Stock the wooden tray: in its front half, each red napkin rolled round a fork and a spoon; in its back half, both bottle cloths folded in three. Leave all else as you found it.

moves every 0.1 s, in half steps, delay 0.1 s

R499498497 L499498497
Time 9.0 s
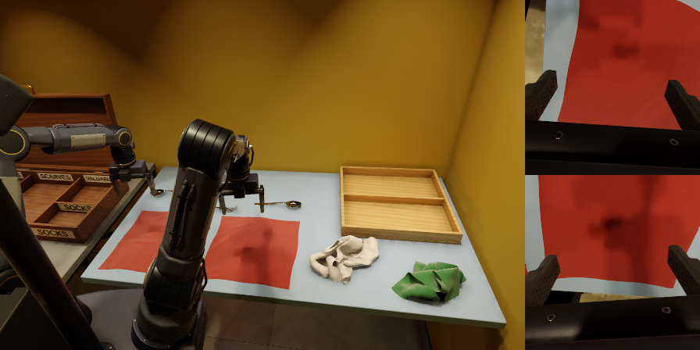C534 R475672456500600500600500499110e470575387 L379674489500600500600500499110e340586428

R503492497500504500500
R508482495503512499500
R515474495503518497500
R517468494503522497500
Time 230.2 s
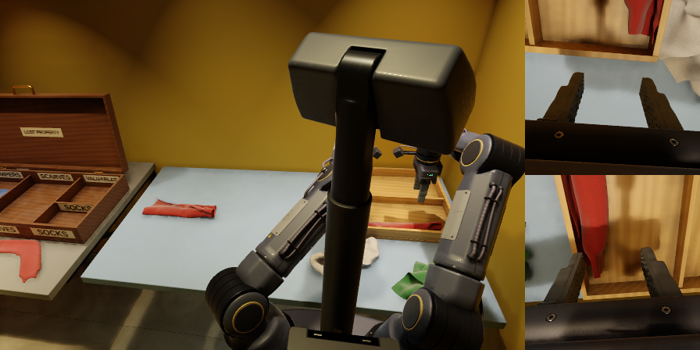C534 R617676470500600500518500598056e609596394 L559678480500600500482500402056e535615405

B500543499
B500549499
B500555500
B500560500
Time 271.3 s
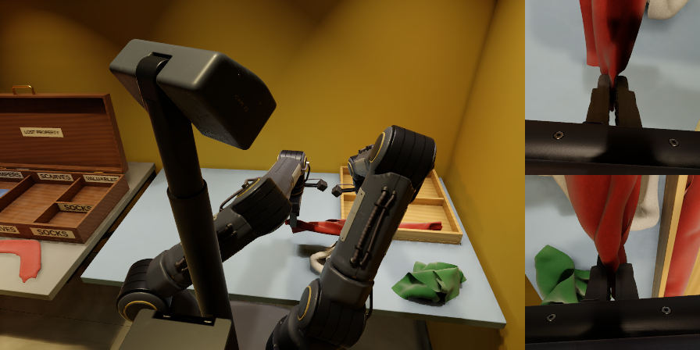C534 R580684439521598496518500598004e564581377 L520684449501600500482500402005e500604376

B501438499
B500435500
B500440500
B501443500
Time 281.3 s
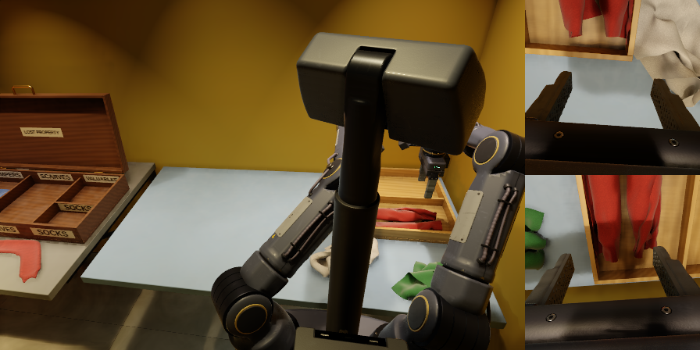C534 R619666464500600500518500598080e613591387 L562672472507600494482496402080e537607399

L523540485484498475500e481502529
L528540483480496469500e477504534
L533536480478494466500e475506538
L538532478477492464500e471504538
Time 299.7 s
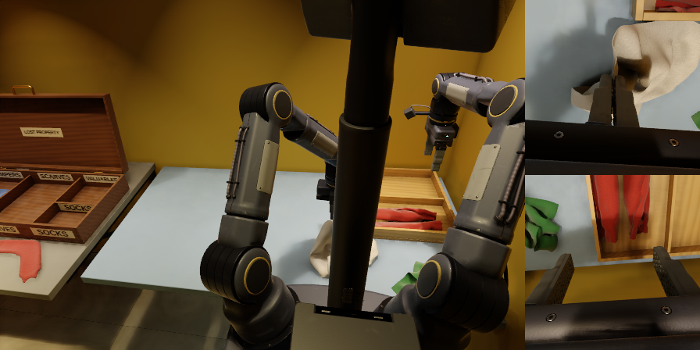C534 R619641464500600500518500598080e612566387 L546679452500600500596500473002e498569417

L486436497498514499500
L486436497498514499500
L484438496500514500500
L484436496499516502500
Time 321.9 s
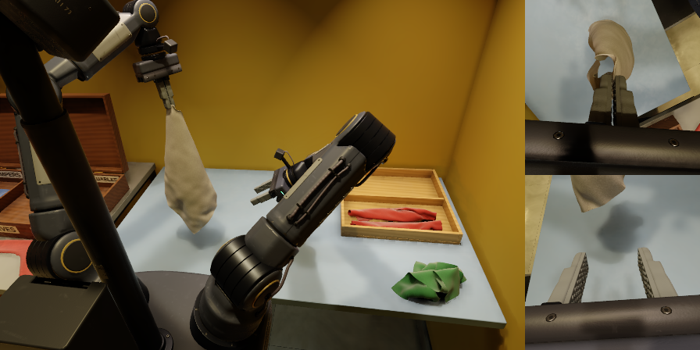C534 R484662461417553515518500598050e544580393 L432586469512598488429500430002e378557421

R525500486501504481500 L546506513503516503500
R530502482501506475500 L560512516504520501500
R537500480502506471500 L566520518504522501500
R537500480503506469500 L561524519504524501500
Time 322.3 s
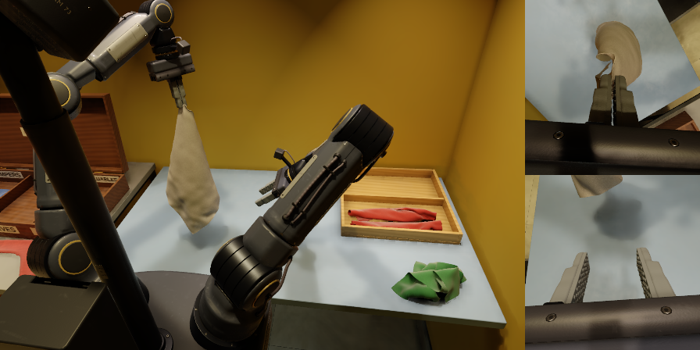C534 R489662458425564518521497598047e541573388 L442588472509599488422500438002e387560426

R535500481503506469500 L558532517505526504500
R535500481503504469496 L551540517506528502500
R535500481502504471500 L541548515507530503500
R535498481502504471500 L532552512507532503500
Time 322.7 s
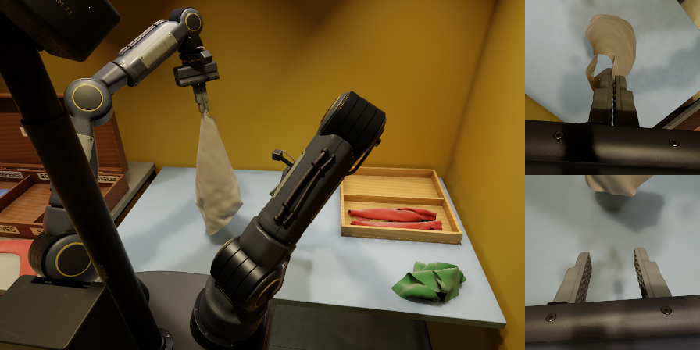C534 R498662454442579523524490597043e534565382 L455595476505599489411500454002e400566432

R537498480505504470500 L521558508508532501500
R537498482505504470500 L508562507506530500500
R535498481505502470500 L489562502506518500500
R535498481504502472497 L474560496507508498500
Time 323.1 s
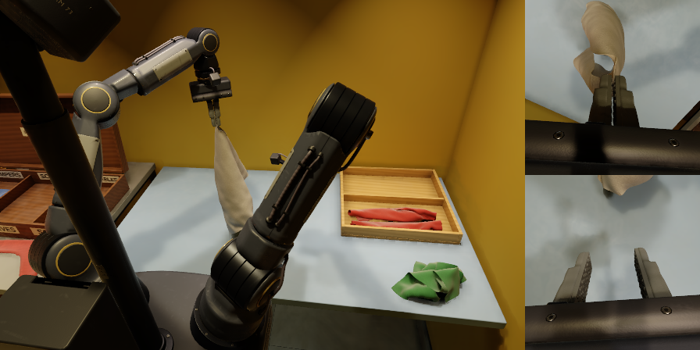C534 R506662451462588527524482595043e528558376 L460608479501600494403500476002e401569434

R527496485505502476500 L453546493508502496500
R517496489502500484500 L439534492506500496500
R509498493501500492500 L431526491504500495500
L430524493504500495500
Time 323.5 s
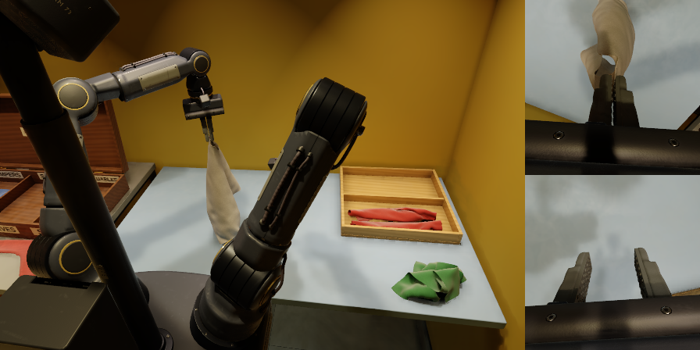C534 R512662447478593529521475595040e523555372 L450620478503600499402503480002e384563430

L431524491504500495500
L433526492502500494500
L434532493502500494500
L441536493502500494500
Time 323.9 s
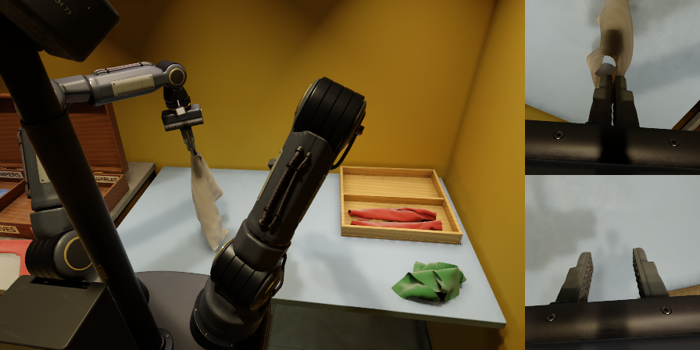C534 R513662447478593529521475595040e523555372 L437625477507600502402507480002e374560425

L443542492502500494500
L445546492500500494500
L447550493501500492500
L451552494501500492500
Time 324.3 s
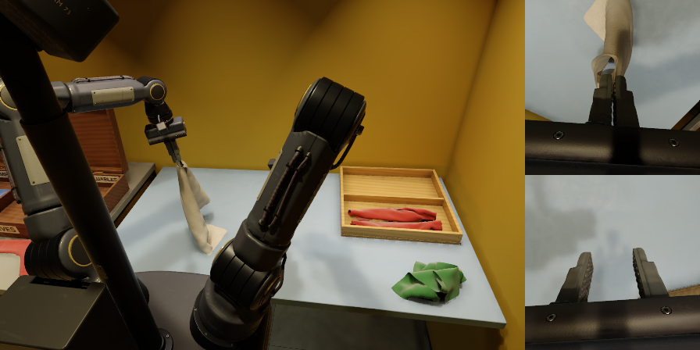C534 R513662447478593529521475595040e523555372 L425635476511599503403511480002e364559420

L453550495502500494500
L453554493502500494500
L453554493502500494500
L453554493502500494500
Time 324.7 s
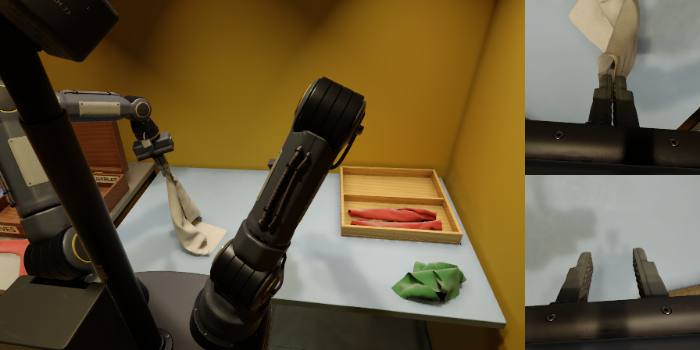C534 R513662447478593529521475595040e523555372 L414647475516599504403517480002e358560417

L455552494503500493500
L455554494501500492500
L455554494500500494500
L453554493502500494500
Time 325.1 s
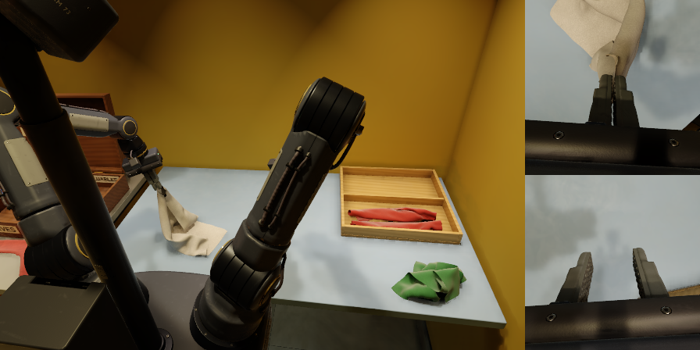C534 R513662447478593529521475595040e523555372 L404659474522598505405522480002e353562416

L452554493502500494500
L451552494502500494500
L451550494502502494500
L451550494502500494500
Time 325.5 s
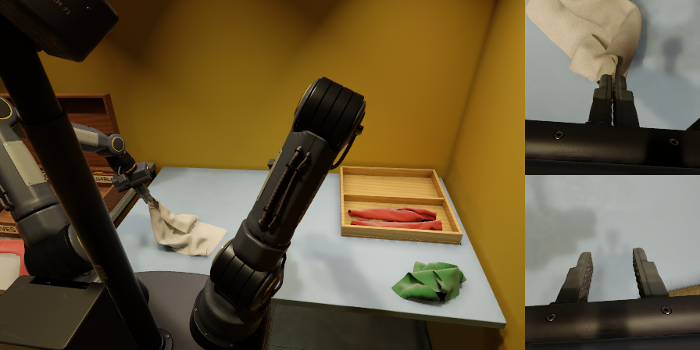C534 R512662447478593529521475595040e523555372 L394671473526596505406526480002e347565418

L449550494502500494500
L449550494502500494500
L449550494501500496500e456538503
L449548494501500496500e445548499
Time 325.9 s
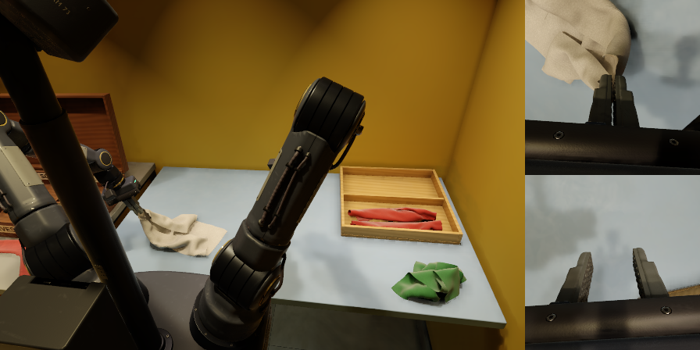C534 R512662447478593529521475595040e523555372 L383682473530595506407531481002e340571419

L449548494502500494500e439554492
L449548494502500494500e438560488
L449550494502500494500e438566483
L451546494502500494500e442566478
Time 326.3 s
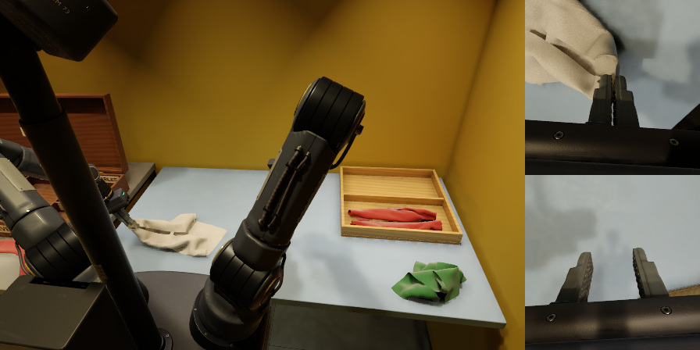C534 R512662447478593529521475595040e523555372 L372693472534594507408534481002e327583418

L459536495e453558478
L472524496501498498500e468544482
L486512497e484524492
hold
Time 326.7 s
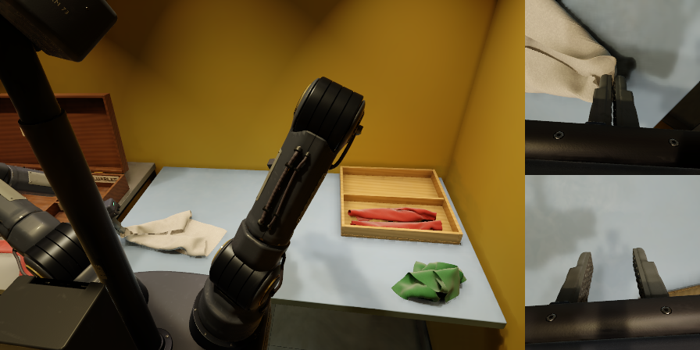C534 R512662447479593529521475595040e523555372 L363702471536593508409537481002e316595413

hold
hold
hold
hold
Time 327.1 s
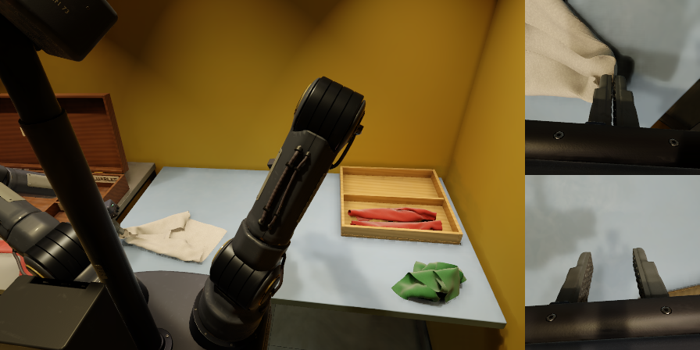C534 R512662447479593529521475595040e523555372 L362702471536593508409537481002e316596413

hold
L503498499
hold
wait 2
R488500504499494497500
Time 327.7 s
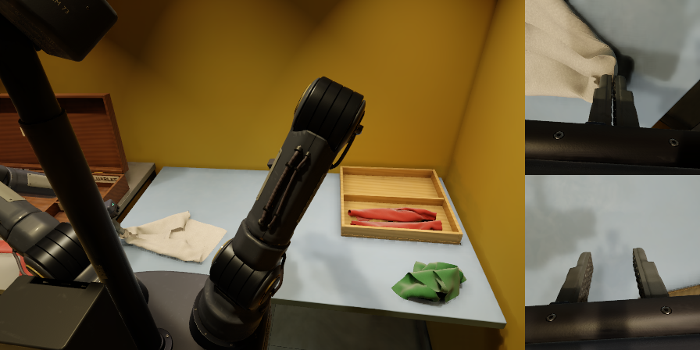C534 R512662447479593529521475595040e523555372 L363702471536593508409537481002e316596413

R475500510497486497497
R459504519497478497500 L501498498
R444506524495470496500
R439508526496468494500
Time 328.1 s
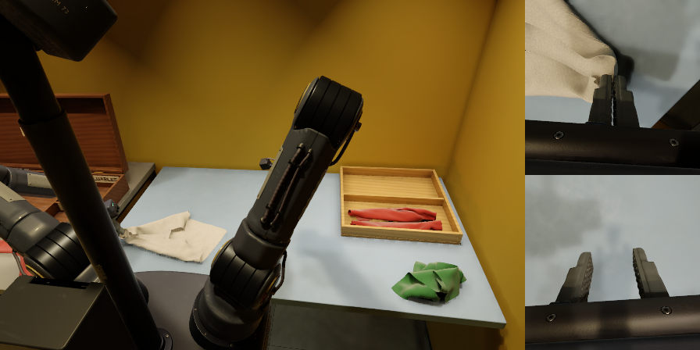C534 R506663451477594524508477597040e524556376 L363702471536593508409537481002e316596413

R439512526496468494496
R439516526496466494500
R441520525496466492500
R441524525496466492500
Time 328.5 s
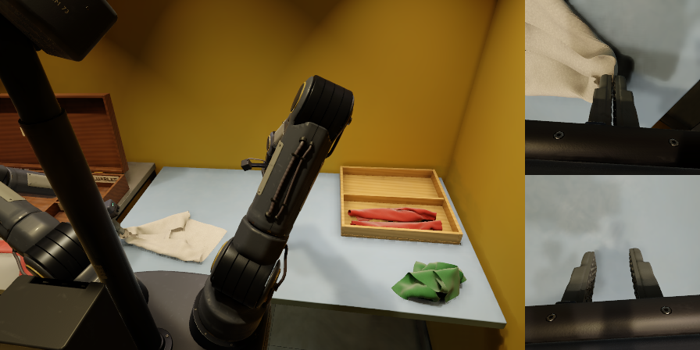C534 R492666457477596515482481596033e523559388 L363702471536593508409537481002e316596413

R441526525496468492497
R442530523496468492500
R444532524496468492500
R447534523499470491500
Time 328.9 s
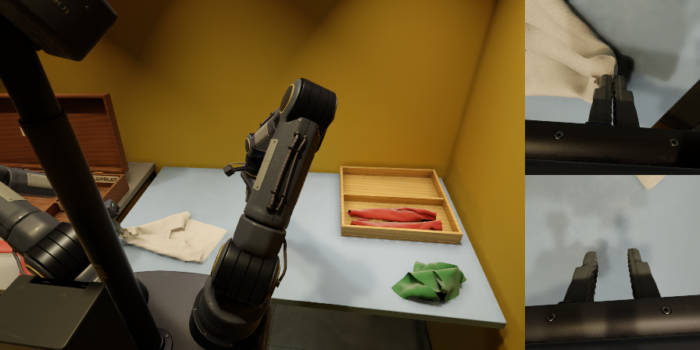C534 R479673463480598506457486589030e519565403 L363702471536593508409537481002e316596413

R445538522499468491500
R445542520499468491500
R447544523501468492500
R447546521502468490500
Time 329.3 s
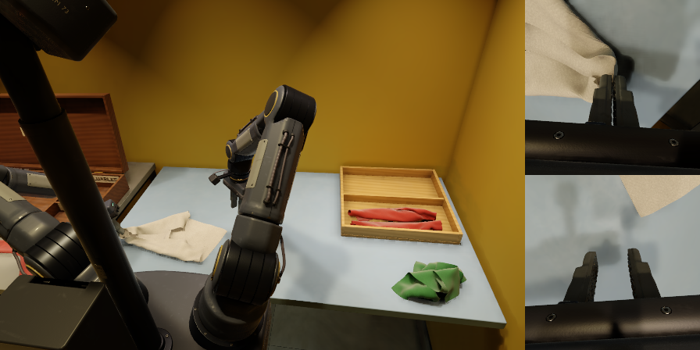C534 R467681468486599501436491577030e511573416 L362702471536593508409537481002e316596413

R448548519502468490500
R451550518502470490500
R455554517503472493500
R460560515503474493500
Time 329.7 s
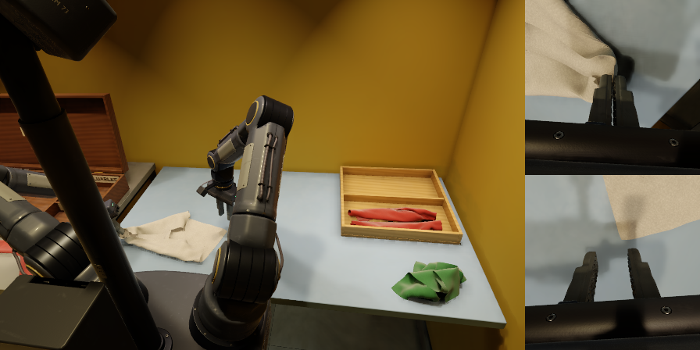C534 R456693473494600499419496559030e500582428 L362702471536593508409537481002e316596413

R465562513503476493500
R474550507502482494500
R483534504503488497500
R493516502
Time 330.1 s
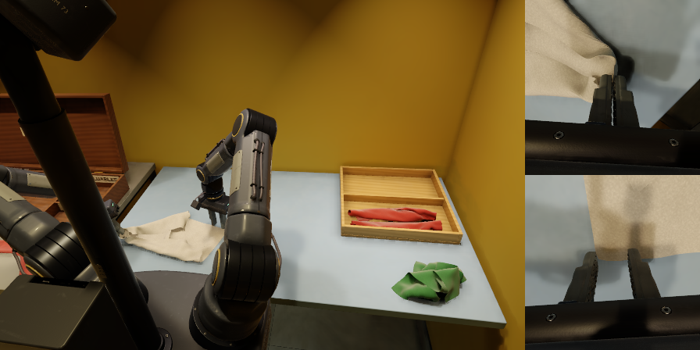C534 R449705476499600499411500545030e491592435 L362702471536593508409537481002e316596413

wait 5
R503498499
hold
hold
hold
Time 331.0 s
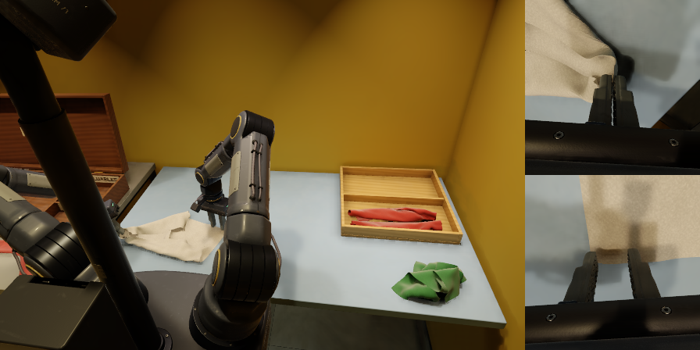C534 R448706477499600500410499544030e489593436 L362702471536593508409537481002e316596413

R503504497501498498500
R503508497
R501514496500496500500
R503518497
R503520497500498500500
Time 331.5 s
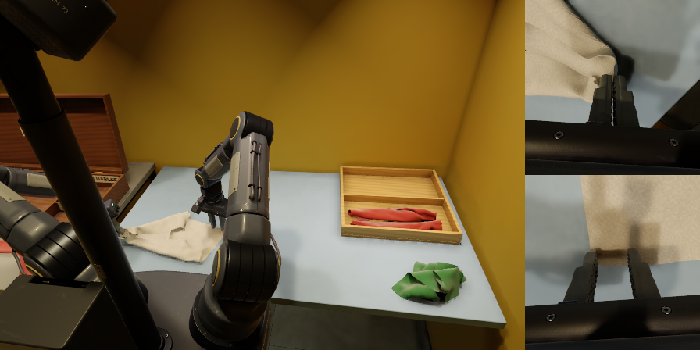C534 R448709476500600500409500542030e489595437 L362702471536593508409537481002e316596413

R501518498500498500500
R501514498
R503510499
hold
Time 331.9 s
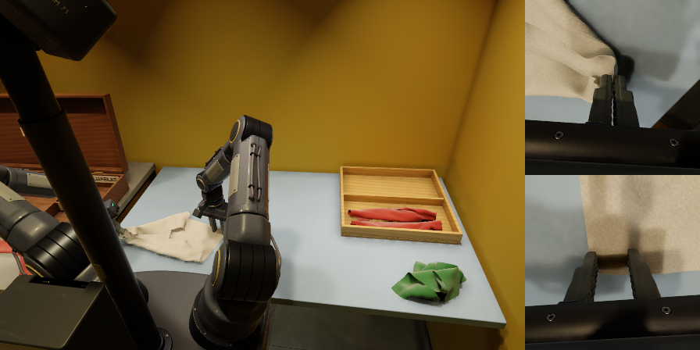C534 R449712476500600500409500541030e488597438 L362702471536593508409537481002e316596413

R501502496500500500497
R501502498500500500493
hold
R501502496500500500493
hold
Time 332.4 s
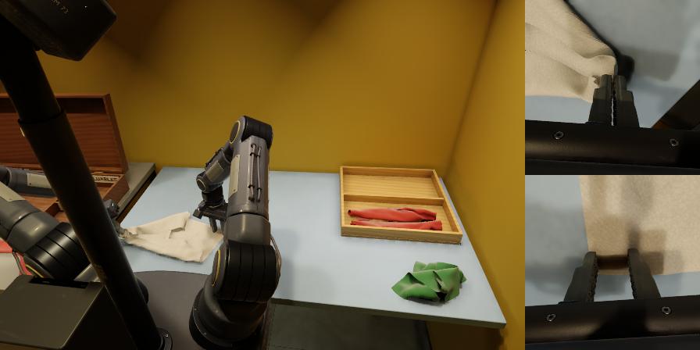C534 R449712476500600500409500541025e488598438 L362702471536593508409537481002e316596413

hold
hold
R501502498500500500497
hold
hold
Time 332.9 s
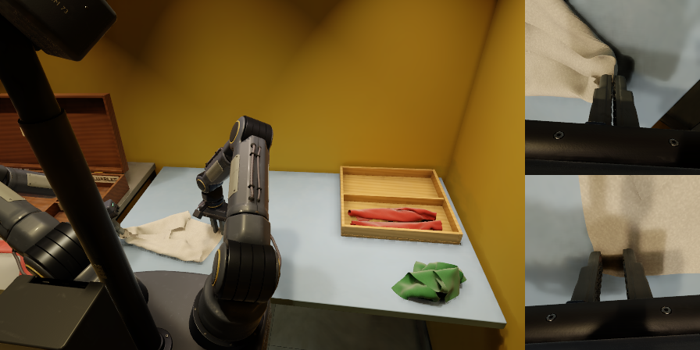C534 R449712476500600500409500541021e488598438 L362702471536593508409537481002e316596413

hold
R501502496500500500496
hold
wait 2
R503502497500500500496
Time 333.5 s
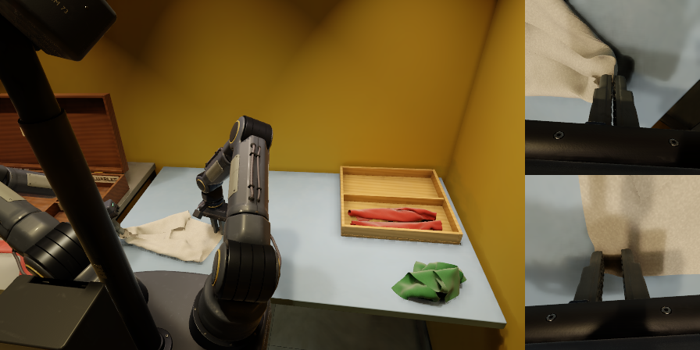C534 R449712476500600500409500541017e488598438 L362702471536593508409537481002e316596413

hold
hold
hold
R501502498500500500496
hold
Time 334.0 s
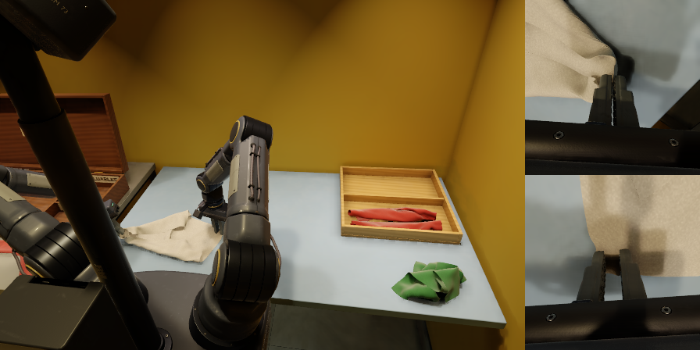C534 R449712476500600500409500541010e488598438 L362702471536593508409537481002e316596413

hold
hold
R501502498499500502497
hold
R501502496500500500503
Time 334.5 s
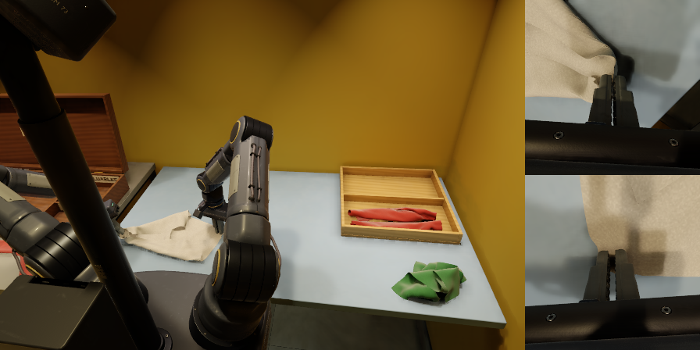C534 R449712476500600500409500541005e488598438 L362702471536593508409537481002e316596413

hold
R501502498500500500497
hold
R501502496500500500497
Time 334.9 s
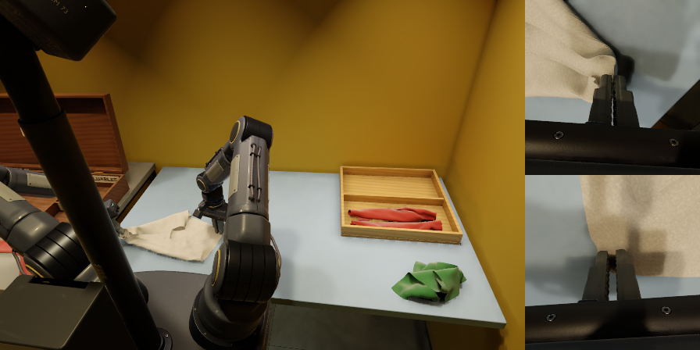C534 R449712476500600500409500541007e488598438 L362702471536593508409537481002e316596413

hold
hold
R503502499500500500507
hold
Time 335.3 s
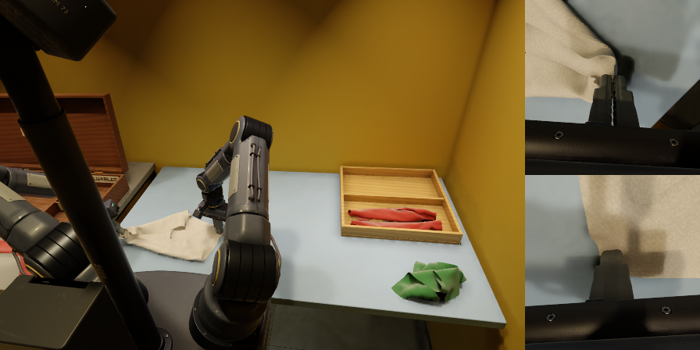C534 R449712476500600500409500541004e488598438 L362702471536593508409537481002e316596413

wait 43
R501502496500500500495
hold
hold
hold
hold
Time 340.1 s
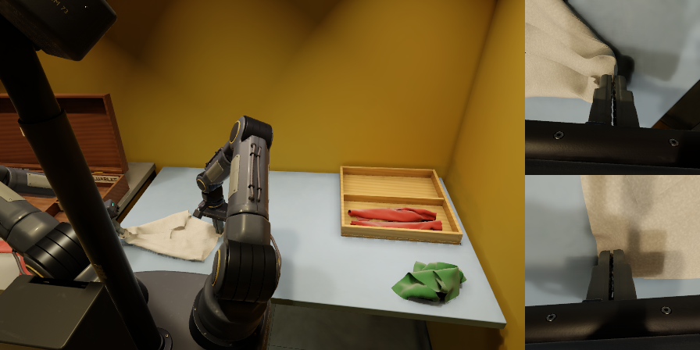C534 R449712476500600500409500541000e488598438 L362702471536593508409537481002e316596413

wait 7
R501496498
R501490498500500500520
R501482498
R498476499500500500540
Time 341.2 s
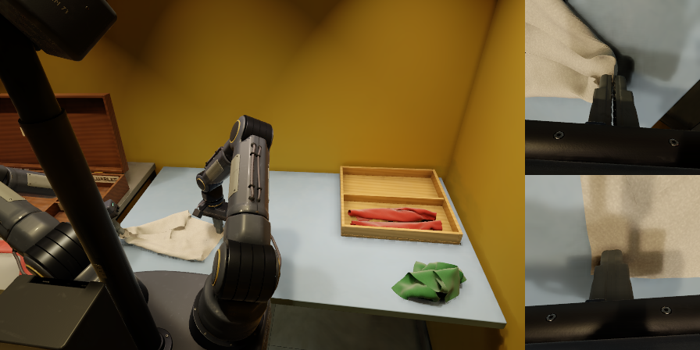C534 R449711476500600500409500541000e488597438 L362702471536593508409537481002e316596413

R496480499
R496486500
hold
hold
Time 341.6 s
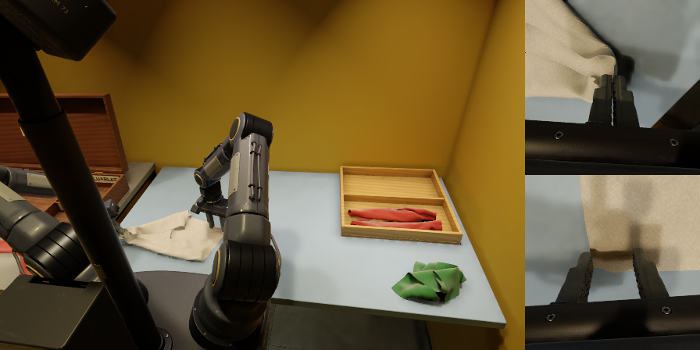C534 R448708477500600500409500541040e488595437 L362702471536593508409537481002e316596413

hold
R504500501502502501500
R506502507502506501500
R507506511500510500500
R507512511500512500500
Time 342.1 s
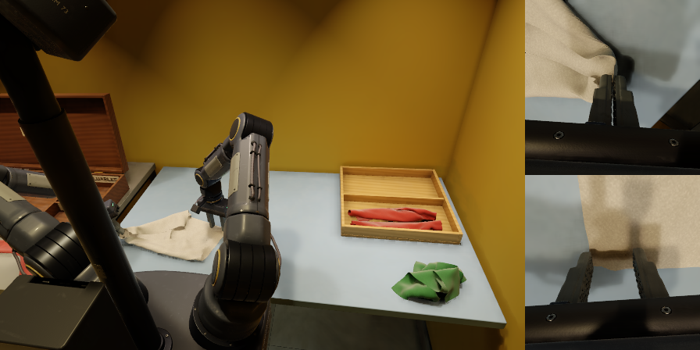C534 R448708478500600501410500543040e488595437 L362702471536593508409537481002e316596413

R505516508500508500500
R505516504500504500500
R502514501
R501510498
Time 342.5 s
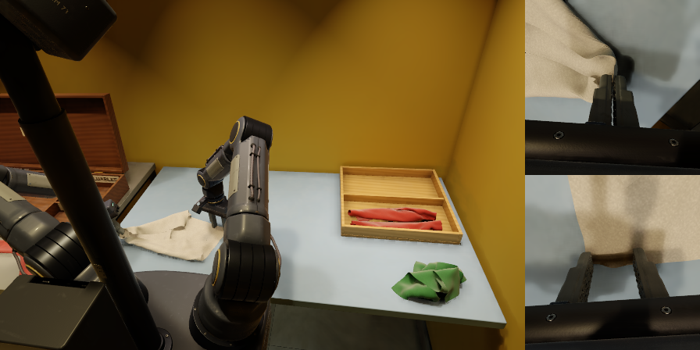C534 R449711480500600500413500549040e488598438 L362702471536593508409537481002e316596413

R501504498
hold
R501502498500500500497
hold
hold
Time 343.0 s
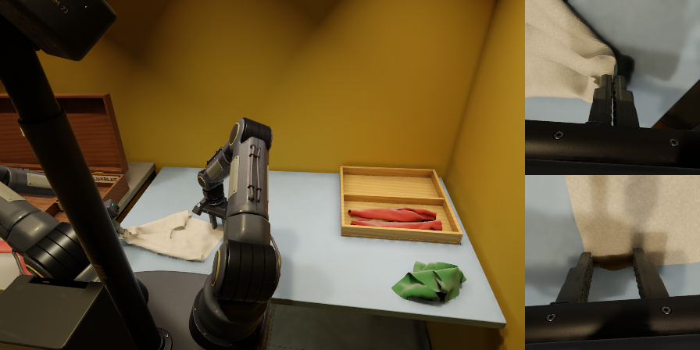C534 R449712480500600500413500549040e488599438 L362702471536593508409537481002e316596413

hold
hold
hold
R501502496500500500496
hold
